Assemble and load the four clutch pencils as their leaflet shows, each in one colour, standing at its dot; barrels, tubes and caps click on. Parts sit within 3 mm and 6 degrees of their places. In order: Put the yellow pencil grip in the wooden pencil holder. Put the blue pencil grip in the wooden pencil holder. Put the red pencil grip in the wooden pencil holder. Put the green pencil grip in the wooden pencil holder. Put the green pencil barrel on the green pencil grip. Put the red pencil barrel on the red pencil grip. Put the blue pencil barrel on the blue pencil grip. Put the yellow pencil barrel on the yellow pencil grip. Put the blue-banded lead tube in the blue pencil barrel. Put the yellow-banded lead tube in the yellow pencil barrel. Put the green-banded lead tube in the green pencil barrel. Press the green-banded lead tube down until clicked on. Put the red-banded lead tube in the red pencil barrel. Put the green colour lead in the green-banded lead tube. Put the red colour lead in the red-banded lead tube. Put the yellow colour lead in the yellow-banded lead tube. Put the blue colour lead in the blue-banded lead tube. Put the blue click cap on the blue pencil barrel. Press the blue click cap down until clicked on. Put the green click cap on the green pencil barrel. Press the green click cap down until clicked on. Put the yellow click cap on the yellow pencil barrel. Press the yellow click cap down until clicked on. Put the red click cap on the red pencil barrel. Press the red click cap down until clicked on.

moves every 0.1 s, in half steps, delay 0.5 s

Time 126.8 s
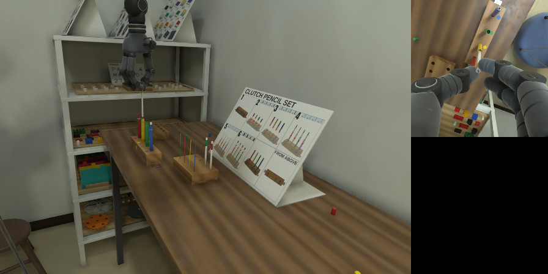C519 R442540497502600501435502424003t500488677i515507676m485518678e489418405

R497558500
R499564502
R497564500e510540522
R497558500
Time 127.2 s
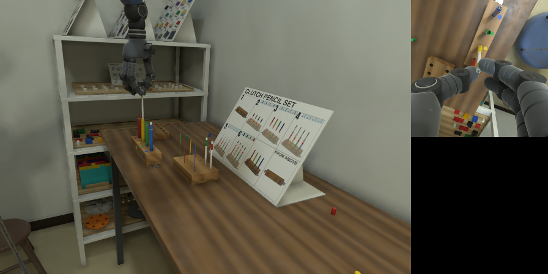C519 R442545497502600501435502424003t500488677i515507676m485518678e490420407

R496544499
R498530499
R497514500
hold
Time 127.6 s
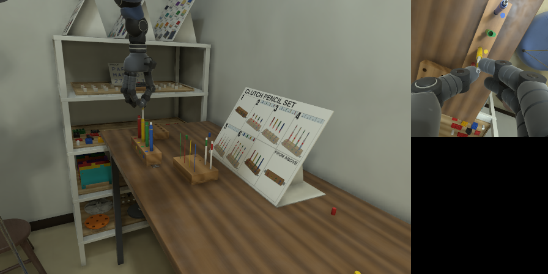C519 R442558497502600501435502424003t500488677i515507676m485518678e492428411

hold
hold
Rt500489500i500512502
Rt500489498i500511501
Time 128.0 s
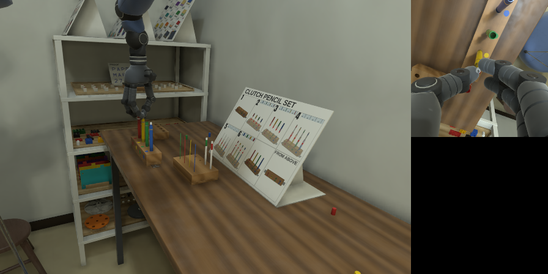C519 R442566497502600501435502424003t500488677i515507676m485518678e494432413

Rt500491497i500511500
Rt500493500i500507501
Rt500498501i500502501
Rt500501502i500500501
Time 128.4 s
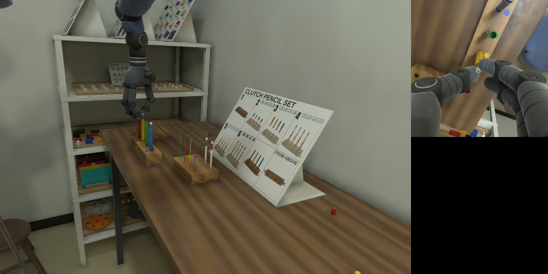C519 R442566497502600501435502424005t500486677i515509677m485518678e494432413

hold
hold
Ri500499500
hold
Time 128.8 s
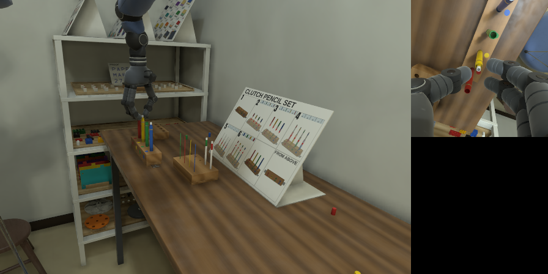C519 R442566497502600501435502424022t500475676i515520678m485518678e494432413

hold
R497484500
R499470502
R502468510
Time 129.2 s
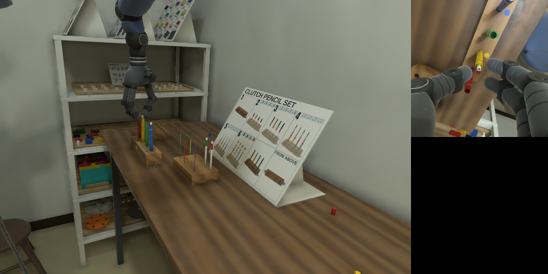C519 R442566497502600501435502424018t500478676i515519678m485518678e494432413

R503478518
R503494521498500499500
R504504517
R501508508
R497508500
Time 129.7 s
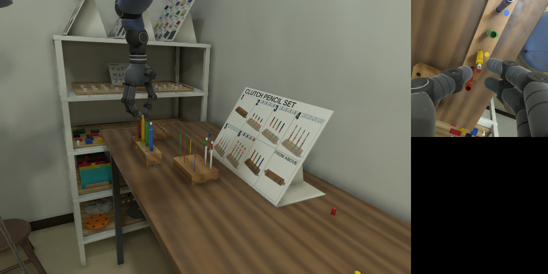C519 R442562497502600501435502424018t500478676i515519678m485518678e493430412

hold
Ri500501501
Ri500503501
Ri500505502
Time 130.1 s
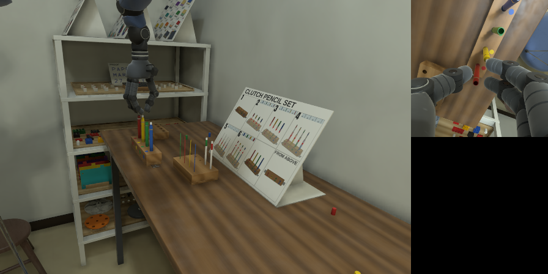C519 R444562501502600500435502424018t500478676i515518678m485518678e492430415

R497498500i500501501
R497488500t500503499i500499500m500498499
R500478500t500506498i500496499m500496499e498486490
R507468495t500502500i500501500m500501500
R516468487
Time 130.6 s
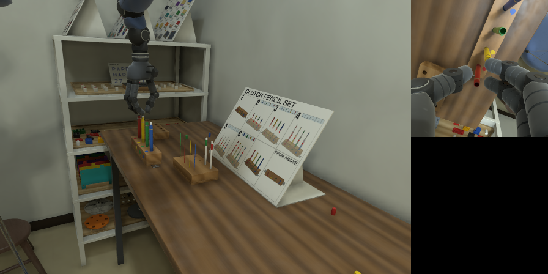C519 R443562501502600500435502424017t500478676i515517677m485518678e492431415

R532478474
R548492462499500502500
R565500450e533504439
R577502442e533502429
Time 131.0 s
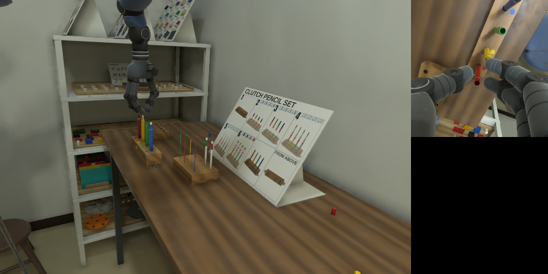C519 R444559501502600501435502424012t500482675i515516677m485516677e491428413

R584502437497500500500
R585502436
R586506434
R586508434e527512424
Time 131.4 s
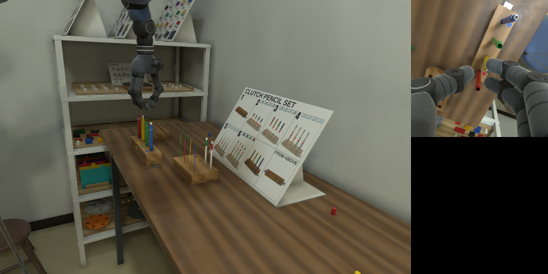C519 R452556495502600500435501424016t500480676i515519678m485518678e496427402

R586510434497500500500e523508426
R585508436e521510429
R579508441
R568508447498502499500
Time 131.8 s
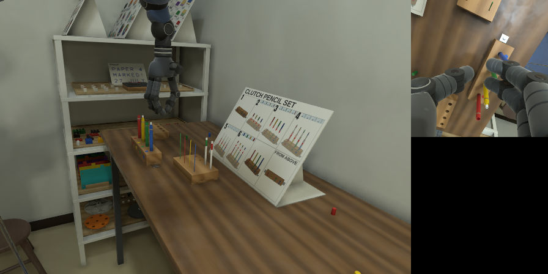C519 R470557482501600499435500424016t500480676i515519678m485519678e504428385

R554506457
R544506466497500497500
R533510476
R523514482498500499500e505510488
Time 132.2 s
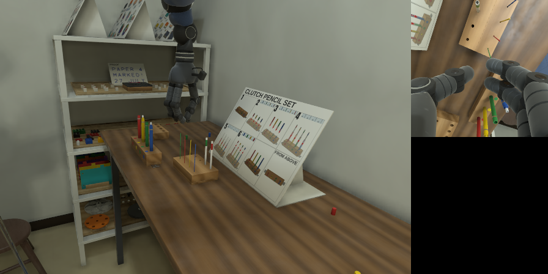C519 R489560468500600498435499424016t500480676i515519678m485519678e508430369

R511512491
R501506496
R497502500
hold
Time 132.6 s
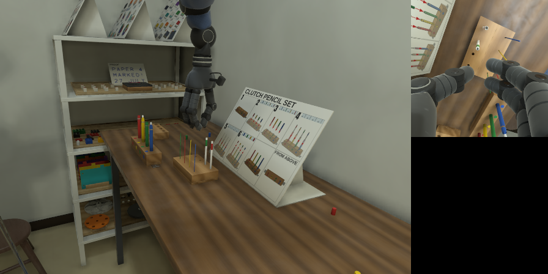C519 R501562460500600498435498424016t500480676i515519678m485519678e511433361

hold
R497496500
hold
hold
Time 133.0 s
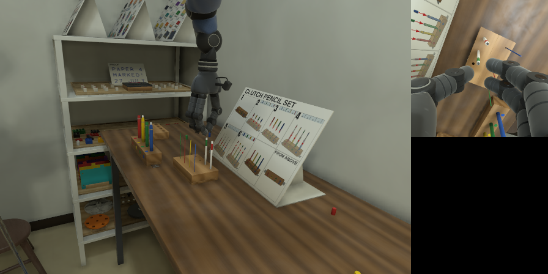C519 R503564458500600497435498424016t500480676i515519678m485519678e511433361

R497508500
R496520502
R497530503
R497530503e516538503
R497524500e519544495
R497518500e518542494
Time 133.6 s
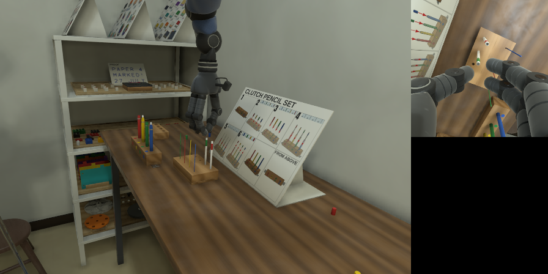C519 R503565458501600497435498424016t500480676i515519678m485519678e511434361

R497510500
hold
hold
hold
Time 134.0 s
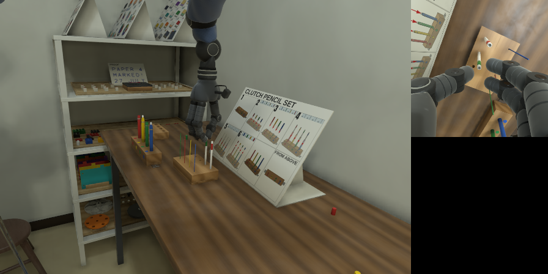C519 R503571458500600497435498424016t500480676i515519678m485519678e514440362

hold
hold
hold
hold
R498496499
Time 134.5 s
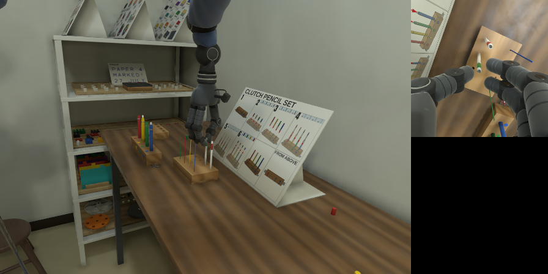C519 R503573458501600497435498424016t500480676i515519678m485519678e515443362

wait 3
Rt500508500i500490498
hold
Rt500506500i500491499
hold
Rt500501500
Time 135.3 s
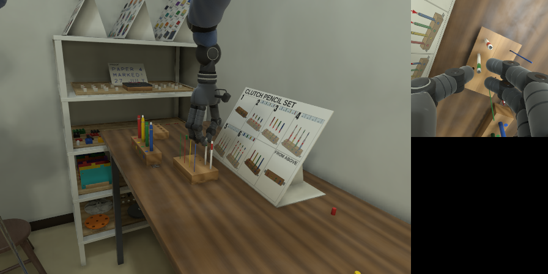C519 R503573458501600497435498424016t500480676i515519678m485519678e515443361

Ri500497500
Rt500502500i500496499
Rt500503500i500495499
Rt500504500i500495498
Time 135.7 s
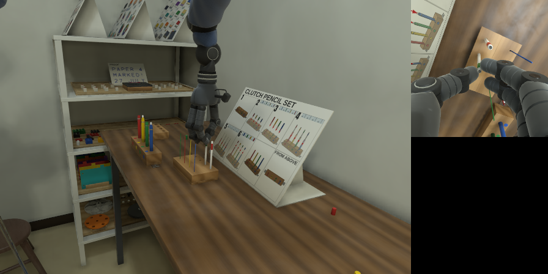C519 R503573458501600497435498424004t500487677i515509677m485519678e515443361

Rt500504499
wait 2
R497488500
R497476500
R497464500
R494458500
